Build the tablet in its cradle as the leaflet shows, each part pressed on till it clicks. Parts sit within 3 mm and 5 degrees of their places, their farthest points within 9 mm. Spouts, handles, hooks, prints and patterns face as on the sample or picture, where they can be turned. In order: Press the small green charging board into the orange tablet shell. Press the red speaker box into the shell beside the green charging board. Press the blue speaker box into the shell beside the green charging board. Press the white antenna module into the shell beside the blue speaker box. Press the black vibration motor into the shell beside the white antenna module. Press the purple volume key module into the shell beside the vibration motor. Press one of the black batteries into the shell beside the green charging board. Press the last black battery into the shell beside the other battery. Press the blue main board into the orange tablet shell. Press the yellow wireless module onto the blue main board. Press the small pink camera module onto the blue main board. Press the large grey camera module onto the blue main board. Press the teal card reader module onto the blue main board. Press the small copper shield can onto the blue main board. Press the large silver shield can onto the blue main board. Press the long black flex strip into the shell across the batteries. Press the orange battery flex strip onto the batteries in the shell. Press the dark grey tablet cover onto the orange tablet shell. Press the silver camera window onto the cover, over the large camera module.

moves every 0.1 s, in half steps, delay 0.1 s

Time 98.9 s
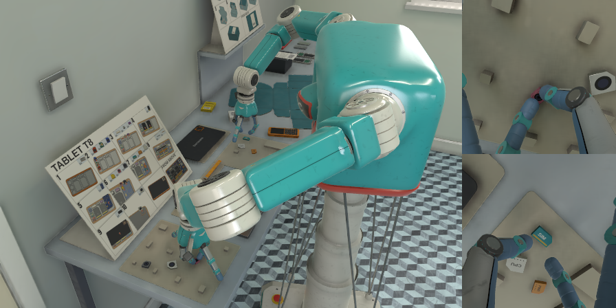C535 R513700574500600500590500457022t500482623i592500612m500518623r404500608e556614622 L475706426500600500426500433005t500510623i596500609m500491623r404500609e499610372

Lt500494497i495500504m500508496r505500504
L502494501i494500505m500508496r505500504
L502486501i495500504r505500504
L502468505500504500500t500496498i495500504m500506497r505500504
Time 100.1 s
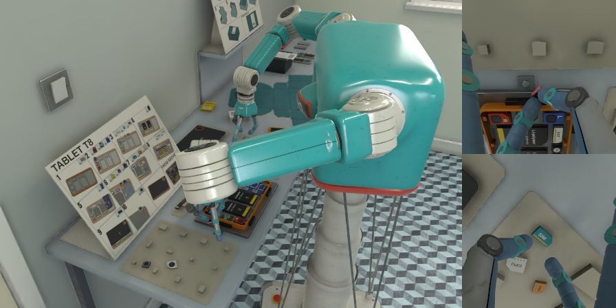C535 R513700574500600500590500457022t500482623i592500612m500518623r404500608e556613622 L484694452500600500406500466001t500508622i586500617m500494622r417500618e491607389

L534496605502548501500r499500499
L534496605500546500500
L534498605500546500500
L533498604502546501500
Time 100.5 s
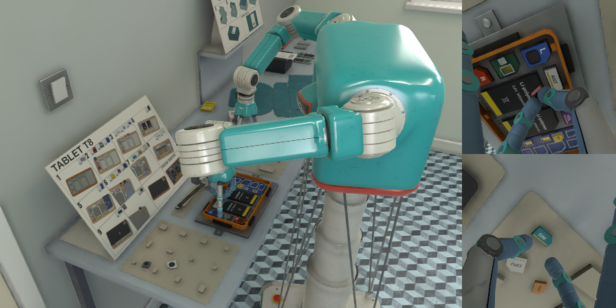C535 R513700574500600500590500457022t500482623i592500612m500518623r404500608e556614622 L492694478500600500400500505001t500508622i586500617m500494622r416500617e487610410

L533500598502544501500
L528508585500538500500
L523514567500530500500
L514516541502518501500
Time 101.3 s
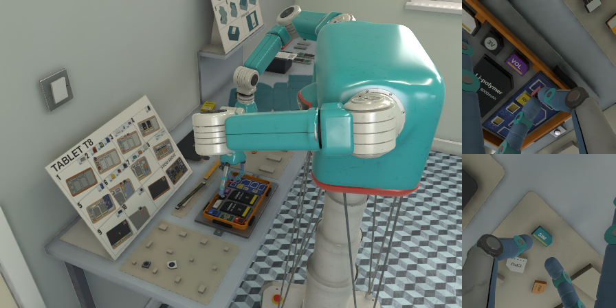C535 R513700574500600500590500457022t500482623i592500612m500518623r404500608e556614622 L499699502500600500409500541001t500508622i586500617m500494622r416500617e492616436

hold
L503502499
L503508499
L503512499
L503512499
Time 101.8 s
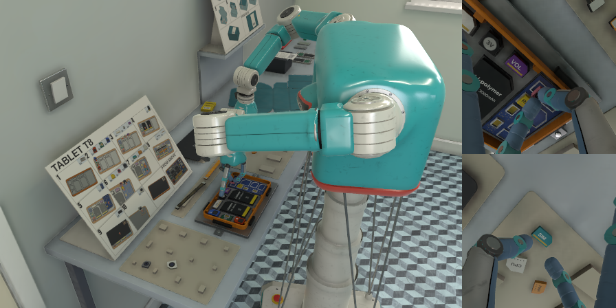C535 R513700574500600500590500457022t500482623i592500612m500518623r404500608e556614622 L500700502500600500409500541001t500508622i586500617m500494622r416500617e492617436

L503510499
L502506501
L502510501
L503518499t500497498m500506497r501500501
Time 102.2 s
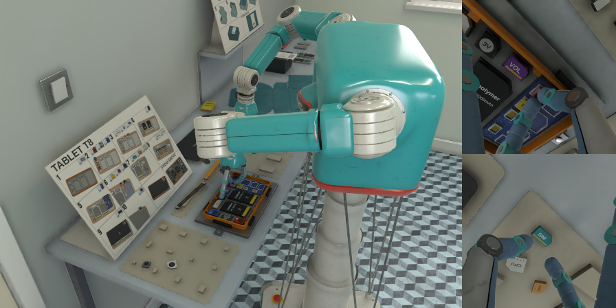C535 R513700574500600500590500457022t500482623i592500612m500518623r404500608e556614622 L500702502500600500409500541001t500507622i586500617m500493622r416500617e493618437

L503522499t500496498i501500499m500508496r503500502
L503526499m500509496r504500503
L503528499t500495498i499500500m500511495r506500503
L503524499t500494497m500512494
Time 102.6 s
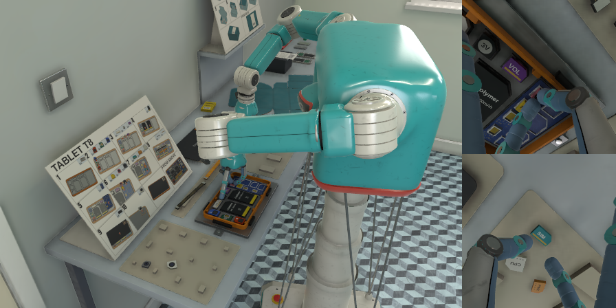C535 R514700574500600500590500457022t500482623i592500612m500518623r404500608e556614622 L500703502499600500409499541001t500507621i584500618m500493621r419500619e493618437

L504510500r504500502
L504496500r503500501
L504492500
hold
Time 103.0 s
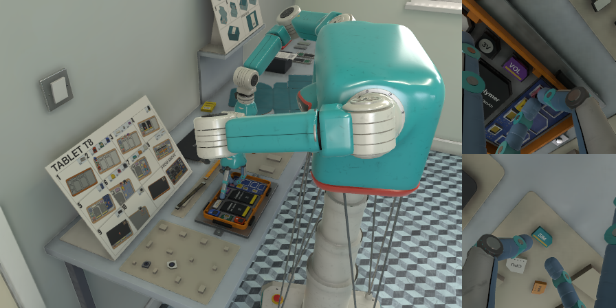C535 R513700574500600500590500457022t500482623i592500612m500518623r404500608e556614622 L500702502500600500409500541001t500508622i581500620m500494622r424500621e493618437

Lt500496498m500507496
Lt500495497m500508495
Lt500494497m500509495
Lt500497498i506500496m500505497r494500498
L498494499t500501500i512500491m500499500r487500493
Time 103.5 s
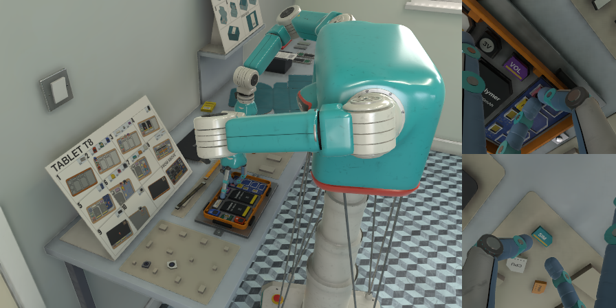C535 R513700574500600500590500457022t500482623i592500612m500518623r404500608e556614622 L500702502500600500409500541001t500508622i581500620m500494622r424500621e493618437

L497488501t500503501i511500492m500495501r484500491
L497484501t500504502i514500489m500493502r487500491
Lt500503501r490500492
L500494500i507500494
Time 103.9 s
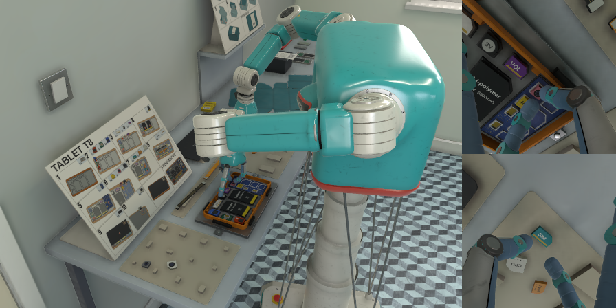C535 R513700574500600500590500457022t500482623i592500612m500518623r404500608e556614622 L499700502500600500409500541007t500511623i592500612m500490623r408500612e493617436

hold
hold
L495486491t500505500m500496500
L486476478500498500500t500506500m500494500
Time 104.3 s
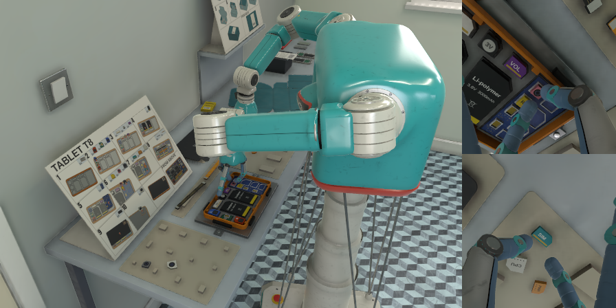C535 R513700574500600500590500457022t500482623i592500612m500518623r404500608e556614622 L499700502500600500409500541010t500512623i596500609m500488623r404500608e493617436

L466472452500496500500m500495500
L452476431500496500500
L441486417500496500500
L437494411500494500500
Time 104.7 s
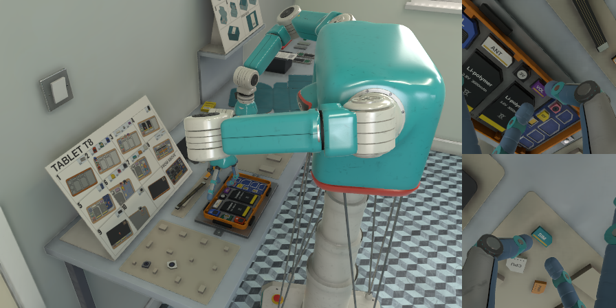C535 R513700574500600500590500457022t500482623i592500612m500518623r404500608e556614622 L491695491500600500408500539021t500517623i596500608m500483623r404500608e489612426

L435498410500494500500e493482422
L437498411500494500500
L435498410498494499500
L435500410498494499500
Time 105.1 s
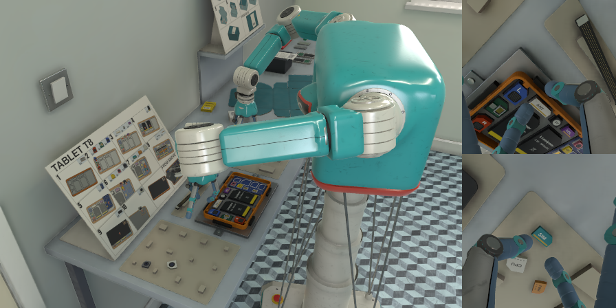C535 R513700574500600500590500457022t500482623i592500612m500518623r404500608e556613622 L478694474500600500406500535021t500517623i596500608m500483623r404500608e487609409

L434498412500494500500
L437498411500494500500
L435498410499494502500
L434498412499494502500
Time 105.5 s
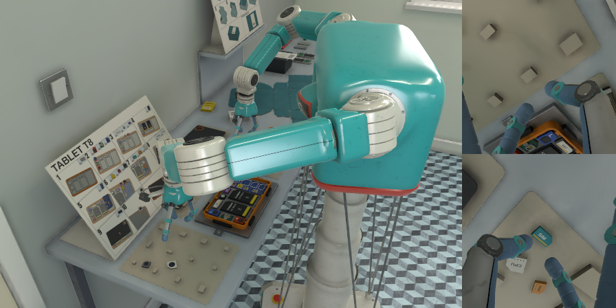C535 R513700574500600500590500457022t500482623i592500612m500518623r404500608e556614622 L462695451501600500405501530021t500517623i596500608m500483623r404500608e489607395

L434498412500494500500
L438500413500494500500
L446508424500494500500
L459516440
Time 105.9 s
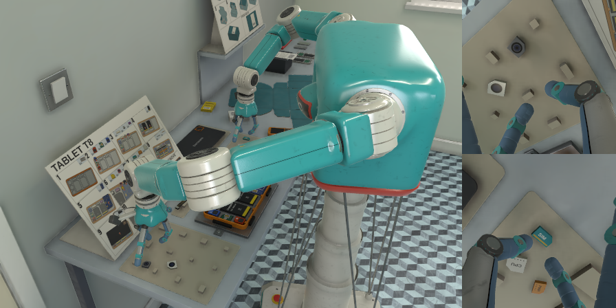C535 R513700574500600500590500457022t500482623i592500612m500518623r404500608e556614622 L447695432500600500403500526021t500517623i596500608m500483623r404500608e492608386

L474518464499498502500
L489518484
L497510497
L500502500
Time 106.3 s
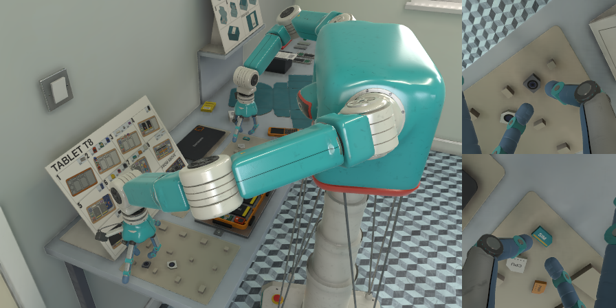C535 R513700574500600500590500457022t500482623i592500612m500518623r404500608e556614622 L442700425500600500403500524021t500517623i596500608m500483623r404500608e493612385

hold
hold
L503502497
L505510493
L506516492
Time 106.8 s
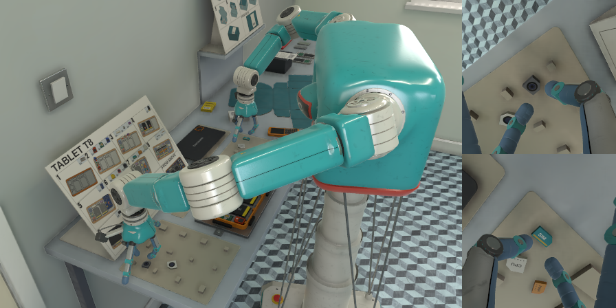C535 R513700574500600500590500457022t500482623i592500612m500518623r404500608e556613622 L442700425500600500403500524021t500517623i596500608m500483623r404500608e493612385

L503518493
L502514495
L503508499
hold
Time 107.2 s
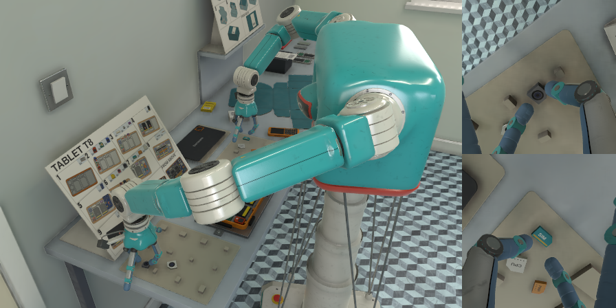C535 R513700574500600500590500457022t500482623i592500612m500518623r404500608e556614622 L443704423500600500403500524021t500517623i596500608m500483623r404500608e493615385

L502500501
hold
hold
L501498498t500496500m500504500
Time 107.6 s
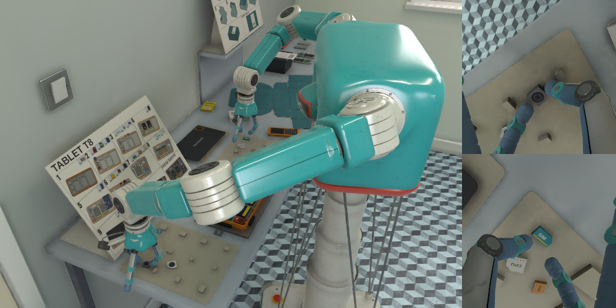C535 R513700574500600500590500457022t500482623i592500612m500518623r404500608e556614622 L443705423500600500403500524021t500517623i596500608m500483623r404500608e493615385

Lt500495500
Lt500495500m500505500
Lt500495500m500505500
Lt500495500m500505500
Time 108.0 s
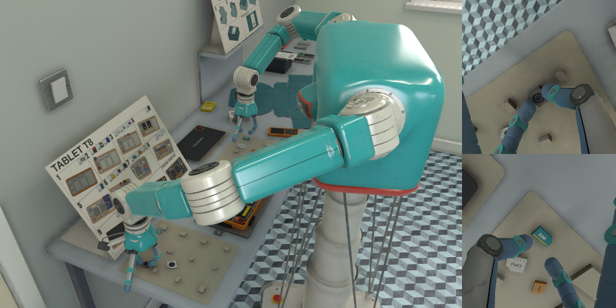C535 R513700574500600500590500457022t500482623i592500612m500518623r404500608e556614622 L443705423500600500403500524012t500512623i596500608m500487623r404500608e493615385

Lt500498500m500501500
Lt500498498i499500501m500505497r501500501
Lt500494496i496500503m500511494r503500503
L503494499t500493496i495500504m500512494r505500504
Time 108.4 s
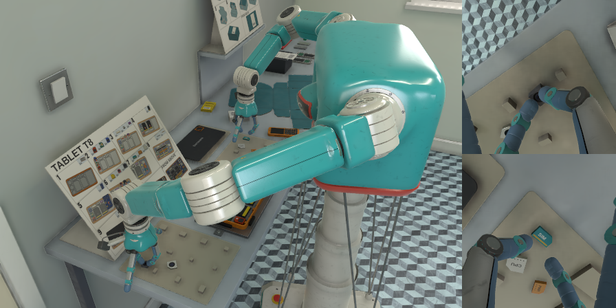C535 R513700574500600500590500457022t500482623i592500612m500518623r404500608e556614622 L443705423500600500403500524005t500509622i596500609m500490622r404500609e493615385

L502486501t500492496i495500504m500512494r505500504
L506468507t500491496i495500504m500513493r505500504
L514454517i495500504r505500504
L527452538500502500500i494500504r506500504
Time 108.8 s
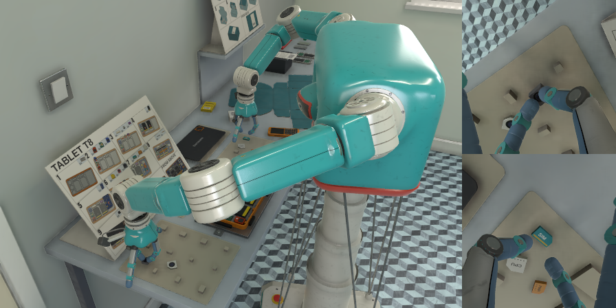C535 R513700574500600500590500457022t500482623i592500612m500518623r404500608e556614622 L444701424500600500403500524005t500509623i590500614m500491623r410500613e493613384

L544460559500504500500t500491495i494500504r506500504
L556476575501506498500i494500504r506500504e488476521
L563490585501506498500i494500503r506500503e488486532
L564496587500504500500i495500503r506500503
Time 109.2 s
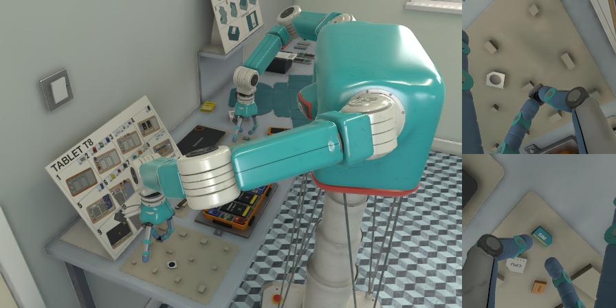C535 R513700574500600500590500457022t500482623i592500612m500518623r404500608e556614622 L454695438500600500404500527005t500509623i583500618m500491623r417500618e492607386

L563496589500504500500
L566498588500506500500i496500502r505500502
L563496589500506500500i498500501
L565498590501506498500
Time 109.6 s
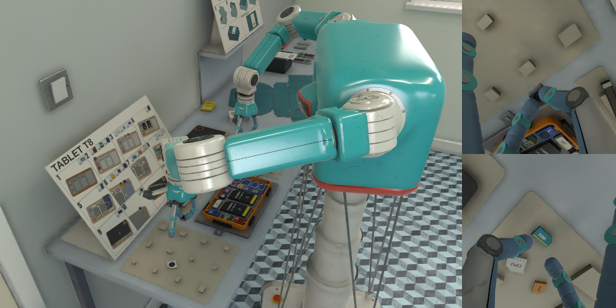C535 R513700574500600500590500457022t500482623i592500612m500518623r404500608e556613622 L467694458500600500405500531005t500509623i578500621m500491623r423500621e489607396

L566498588501506498500
L564496587502506501500
L563496589502506501500
L563496589500504500500
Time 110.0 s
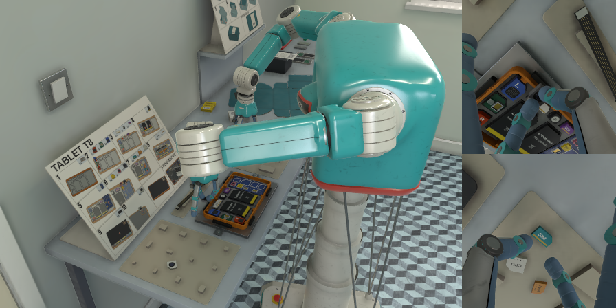C535 R513700574500600500590500457022t500482623i592500612m500518623r404500608e556613622 L481694477500600500406500535005t500509623i578500621m500491623r424500621e487609410

L562496587500504500500e508504586
L564498587500506500500e514508587
L561500584500506500500
L554506572502504501500
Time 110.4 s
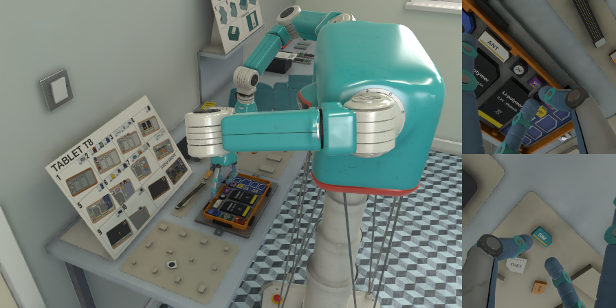C535 R513700574500600500590500457022t500482623i592500612m500518623r404500608e556614622 L495694497501600500408501539005t500509623i578500621m500491623r424500621e489611428

L542514558502504501500
L528516536
L512514516
L505506504
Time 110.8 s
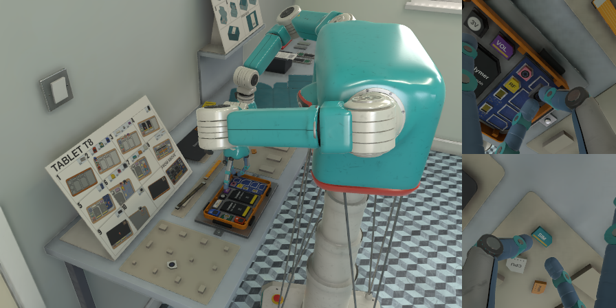C535 R513700574500600500590500457022t500482623i592500612m500518623r404500608e556613622 L502698508500600500409500541005t500509623i578500621m500491623r424500621e494615441

L502500501500500500500
hold
hold
R502506501t500497500m500504500 L503502499
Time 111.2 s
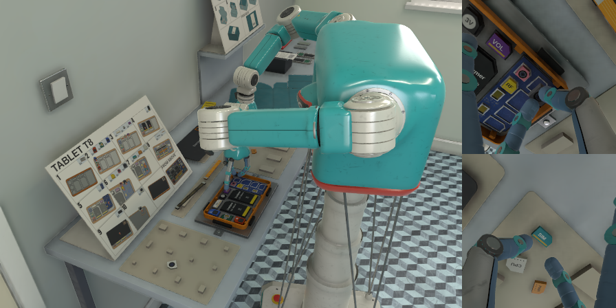C535 R513700574500600500590500457022t500482623i592500612m500518623r404500608e556613622 L503698508500600500409500541005t500509623i578500621m500491623r424500621e494616442

R505514502500498500500 L503508497500498500500
R507522503m500503500 L503512497
R505524502 L501512498
R504520502 L501510498
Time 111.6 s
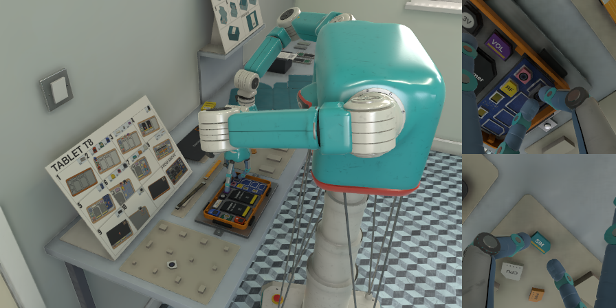C535 R514703574500600500591500458028t500479623i592500612m500521623r404500608e557615622 L503700508500600500408500540005t500509623i578500621m500491623r424500621e495617442

R502510501 L501508498
L503510499
L503518499
L501524498
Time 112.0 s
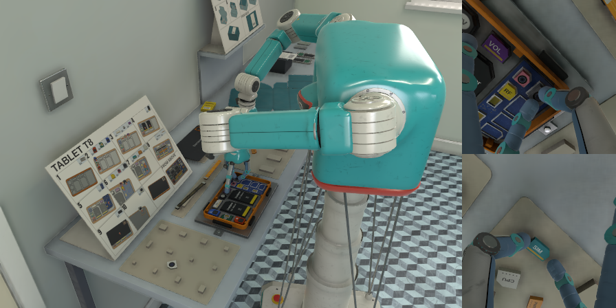C535 R514706575500600500591500458029t500479623i592500612m500521623r404500608e556617621 L503702508500600501408500540005t500509623i578500621m500491623r424500621e495618442

L501530494
R500500500500498500500
R499500502 L501526494
R497498501500500500500 L502512495
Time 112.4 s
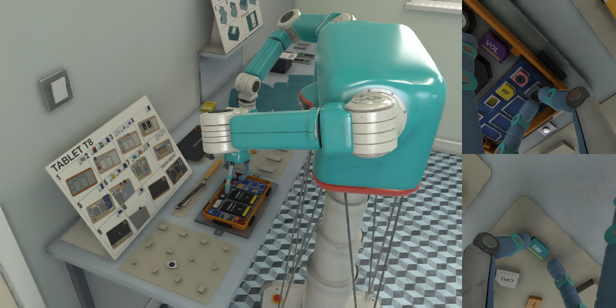C535 R515706575500600500591500459029t500479623i592500612m500521623r404500608e556617621 L503702508500600501408499540005t500508622i578500621m500490622r424500621e495619442

L502496495
L502494495
hold
hold
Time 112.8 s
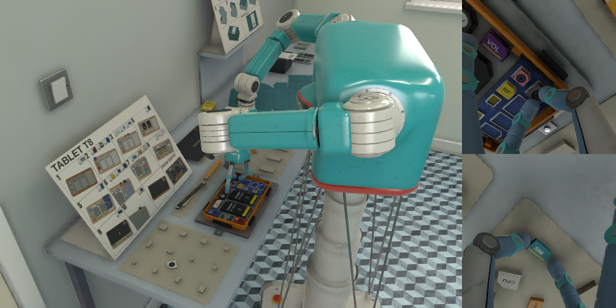C535 R514706575500600500591500459029t500479623i592500612m500521623r404500608e556617621 L503702508500600501408500540005t500509623i578500621m500491623r424500621e495618442

hold
R502500501t500504500m500496500 Li499500500
Rt500510500m500489500 L499496497t500494496i504500498m500508495r495500498
Rt500504498i504500497m500495498r501500501 L493486495t500500499i511500493m500501499r487500493
Rt500501500i504500496m500499500r499500500 L486474492t500504500i513500492m500495500r483500490
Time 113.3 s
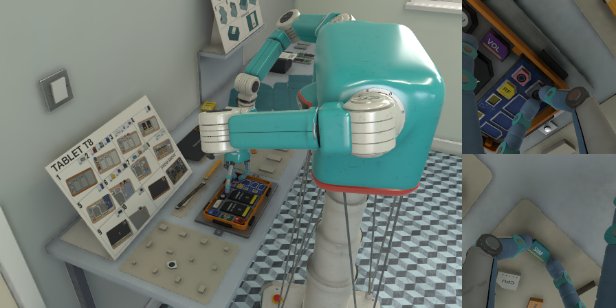C535 R514707575500600500591500459021t500483623i592500612m500518623r404500608e557617621 L503702508500600500408500540005t500509623i578500621m500491623r424500621e495618442

Rt500503498i503500497m500495497r501500501 L466464483500504500500t500506501i511500492r486500491
Rt500506498i499500500m500492497r504500503 L445464476500508500500i510500492r491500493
Ri495500504 L421474467499510502500m500497501r495500496
R501498498t500505498m500493497r503500503 L408490461499510502500
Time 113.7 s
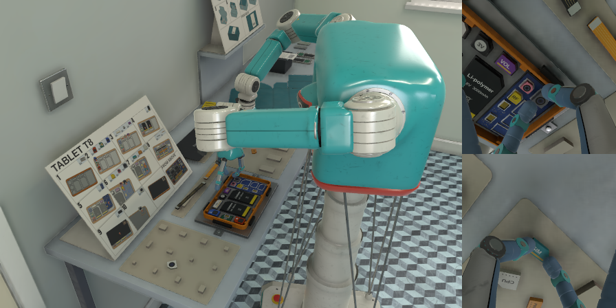C535 R514707575500600500591500459014t500486622i595500610m500514622r406500611e557617621 L496696504500600500410500543013t500514623i592500612m500487623r406500610e492614437

R501494498i495500504m500492496r502500501 L403496462500512500500r497500497
R501486498t500506497i495500504m500490495r502500501 L408500461500512500500r499500499
R502468495500496500500t500507497i494500504r504500502 L422510468500508500500r499500499
R505452485500490500500i494500504r506500504 L441518474500506500500r498500498
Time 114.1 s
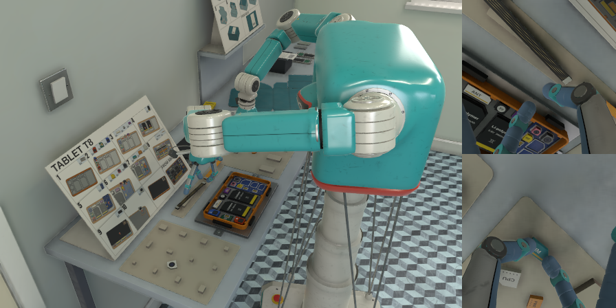C535 R514705575500600500591500459014t500487622i589500614m500514622r412500615e557616621 L475695496500600500414500550015t500514623i596500609m500486623r405500610e490613431

R507448459500476500500t500507496i494500503r506500503 L467518485
R509456434502462501500i494500503r506500503 L485514494499502502500
R513472412502448501500i494500503r506500503 L496508498499502502500
R515488397501440503500
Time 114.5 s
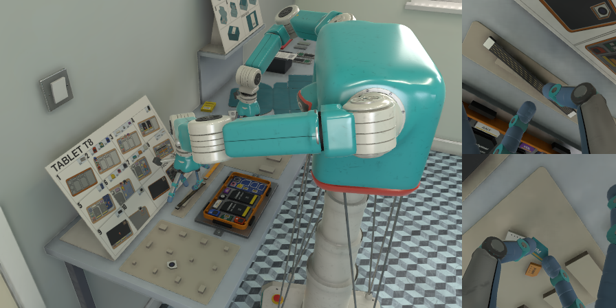C535 R515696566500600500597500475013t500487622i581500619m500514622r419500619e553613621 L466699492500600500415501553015t500514623i596500609m500486623r405500610e491617430

R515496391500436500500i496500502r504500502
R515498391500436500500
R515496391502436501500
R517498392502436501500
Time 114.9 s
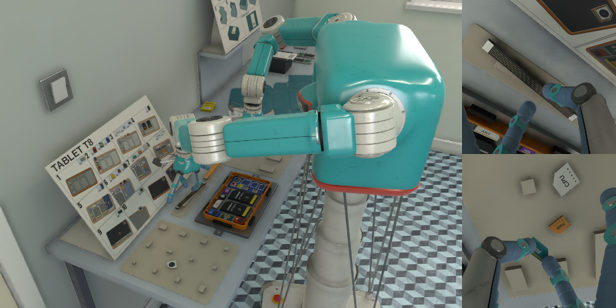C535 R518695544499600500598501522013t500487622i577500621m500514622r423500621e538620610 L466699492500600499415500553015t500514623i596500609m500486623r405500610e491617431

R516498389502436501500
R515498391502436501500
R517498394502436501500
R517500398502440501500
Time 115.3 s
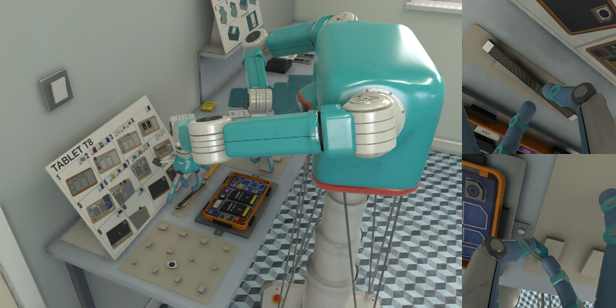C535 R521695520498600501576501565013t500487622i576500621m500514622r424500621e522625590 L466699492500600499415500553015t500514623i596500609m500486623r405500610e491617431

R512508413502450501500
R510518437500462500500
R508518462500478500500
R504516482500490500500
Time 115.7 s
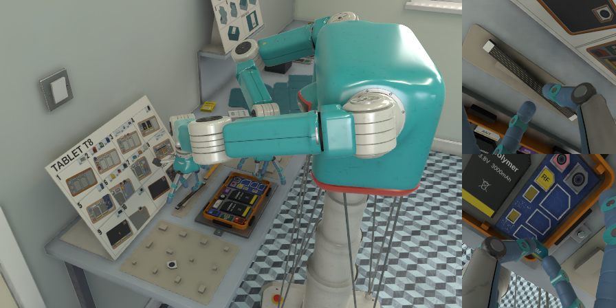C535 R524697501497600502545500589013t500487622i576500621m500514622r424500621e514627570 L466699492500600499415500553015t500514623i596500609m500486623r405500610e491617431

hold
hold
R502498501
hold
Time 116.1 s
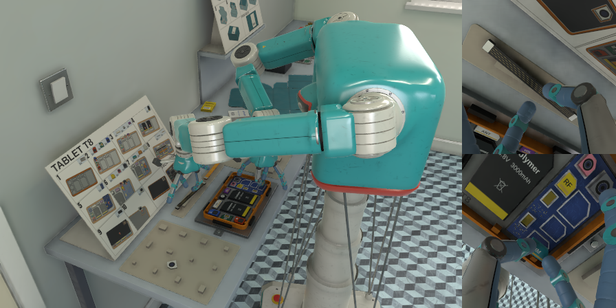C535 R524699499497600502541500591013t500487622i576500621m500514622r424500621e514629567 L466699492500600499415500553015t500514623i596500609m500486623r405500610e491617431

hold
R502504501500502500500
R502508501500504500500
R502512501e507516503
R502514501500502500500
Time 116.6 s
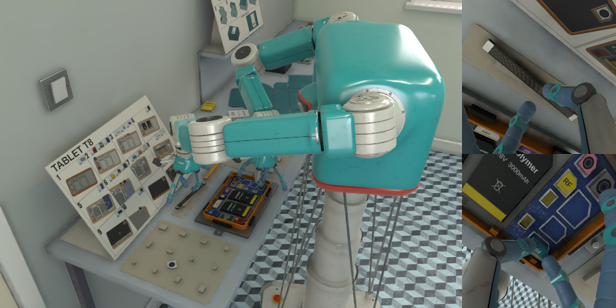C535 R524701499497600502543500591013t500487622i576500621m500514622r424500621e514629567 L466699492500600499415500553015t500514623i596500609m500486623r405500610e491617430

R502510501
R502506501
R502510501
R502518501
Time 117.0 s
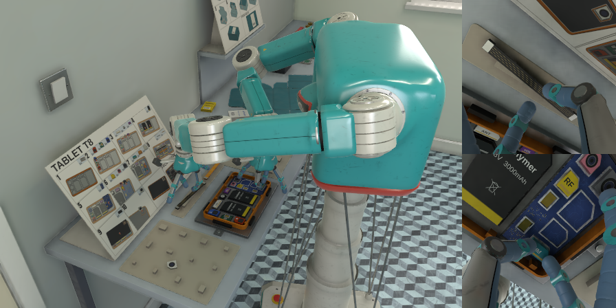C535 R524703499497600501543500590013t500487622i576500621m500514622r424500621e515632568 L466699492500600499415500553015t500514623i596500609m500486623r405500610e491617430

R502524501
R501528503
R501528503
R503524503 L498498499
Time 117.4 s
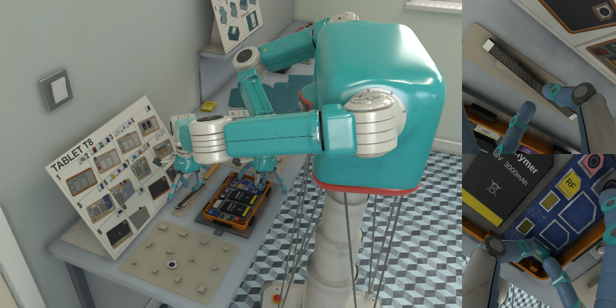C535 R524703499497600501543500590014t500488621i576500621m500515621r424500621e516632567 L466699492500600499415500553015t500514623i596500609m500486623r405500610e491617431

R503510503
R503496503
R504494502
R504494502
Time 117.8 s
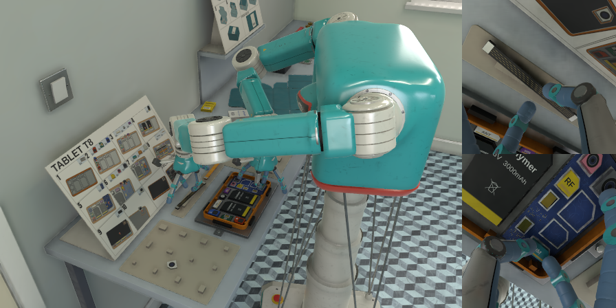C535 R524703499497600502543500590014t500487622i576500621m500514622r424500621e515632567 L466699492500600499415500553015t500514623i596500609m500486623r405500610e491617430

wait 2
R501496498t500507497r501500501
Rt500504498i505500498m500493496r496500498
Rt500499500i511500494m500500499r489500494
R500496500t500495501i516500490m500504501r485500491
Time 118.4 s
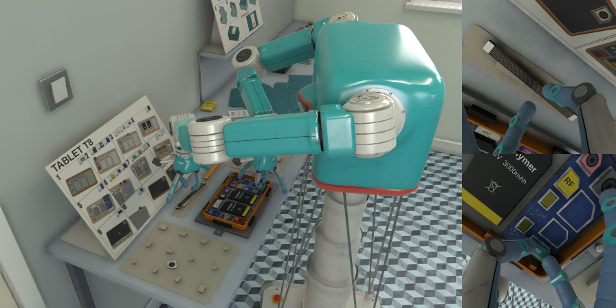C535 R524703499497600502543500590013t500487622i577500621m500514622r423500621e515631568 L466699492500600499415500553015t500514623i596500609m500486623r405500610e491617430

R500486504499502502500i514500491m500505501r486500491
R501474512499508502500i510500492r490500492
R498464534500520500500m500502501r494500495
R496462559498534499500i503500498
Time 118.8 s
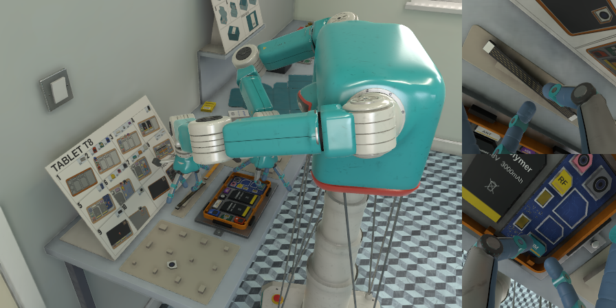C535 R524700500496600501546501589022t500482623i594500611m500518623r407500612e515630569 L466699492500600499415500553015t500514623i596500609m500486623r405500610e491617430

R494472587498548499500i502500498
R493486604498558499500i503500497
R493496610498562499500e563492609
R492500612499562497500
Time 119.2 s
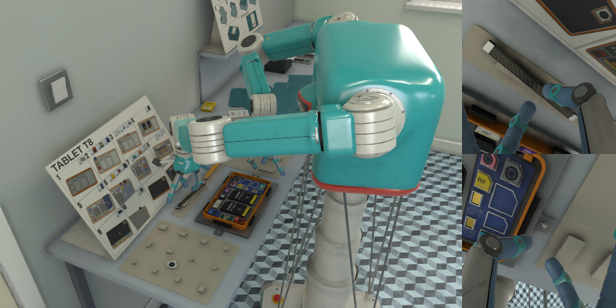C535 R523695518497600501573501569023t500482623i595500609m500518623r404500608e521626588 L466699492500600499415500553015t500514623i596500609m500486623r405500610e491617430

R492502612499562497500
R492504606498560499500
R496512588498550499500
R497518566500536500500
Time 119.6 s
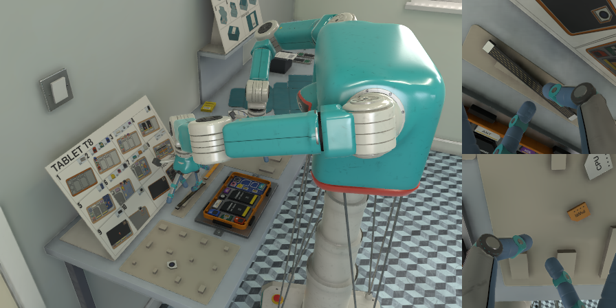C535 R521696542499600500596501528023t500482623i596500608m500518623r404500608e538622609 L466699492500600499415500553015t500514623i596500609m500486623r405500610e491617430

R497520540500522500500
R498516519500510500500
R500508504
R500502500
